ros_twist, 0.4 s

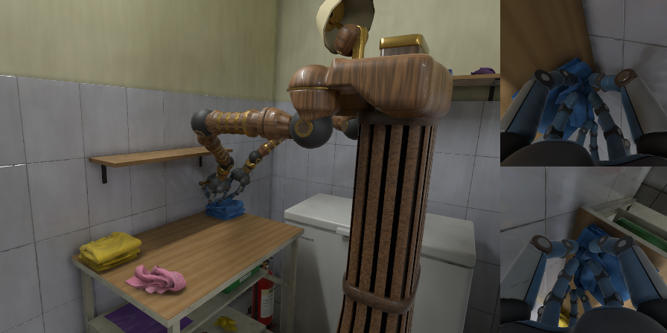R 845 -309 113, 53 21 -82, -79 48 -39, 32, tips 0 -26 179, 26 0 179, 0 26 179, -26 0 179. L 843 -155 113, 53 -21 -82, 79 48 39, 32, tips 0 26 179, 26 0 179, 0 -26 179, -26 0 179. Base. Camera -273 1060 592, 57 -81 -17, -81 -58 3

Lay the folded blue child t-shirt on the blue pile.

right_twist: {linear: {x: -0.024, y: 0.004, z: 0.033}, angular: {x: 0.02, y: -0.07, z: -0.03}}
right_gripper: {position: 0.032}
right_thumb: {thumb_x: 0.000, thumb_y: 0.000, thumb_z: 0.000}
right_index: {index_x: 0.000, index_y: 0.000, index_z: 0.000}
right_middle: {middle_x: 0.000, middle_y: 0.000, middle_z: 0.000}
right_ring: {ring_x: 0.000, ring_y: 0.000, ring_z: 0.000}
left_twist: {linear: {x: -0.022, y: 0.000, z: 0.033}, angular: {x: -0.02, y: -0.06, z: 0.03}}
left_gripper: {position: 0.032}
left_thumb: {thumb_x: 0.000, thumb_y: 0.000, thumb_z: 0.000}
left_index: {index_x: 0.000, index_y: 0.000, index_z: 0.000}
left_middle: {middle_x: 0.000, middle_y: 0.000, middle_z: 0.000}
left_ring: {ring_x: 0.000, ring_y: 0.000, ring_z: 0.000}
cmd_vel: {linear: {x: 0.000, y: 0.000}, angular: {z: 0.000}}
